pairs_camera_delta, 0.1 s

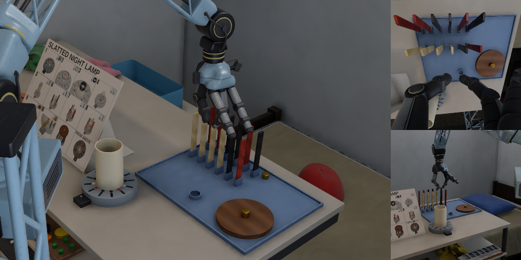R 45 -33 1706, -2 89 45, 60 37 -71, 16, tips 0 -22 176, 30 124 157, 0 18 178, -30 125 157. Base. Camera 1053, 5 -86 -51

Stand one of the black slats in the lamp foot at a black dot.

position x=+34 y=+1 z=+9 rotation rx=+0.1 ry=-2.6 rz=-1.8 grip=-15 thumb thumb_x=+0 thumb_y=+4 thumb_z=-2 index index_x=+0 index_y=-1 index_z=+1 middle middle_x=+0 middle_y=-6 middle_z=-3 ring ring_x=+0 ring_y=-2 ring_z=+2
